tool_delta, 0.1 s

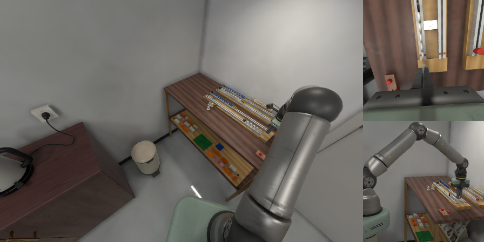R 537 640 474, -4 100 4, 79 0 62, 4. Base. Camera 1544, 0 75 66, 100 0 0

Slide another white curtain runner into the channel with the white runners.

R497501523500500500496 B500500500
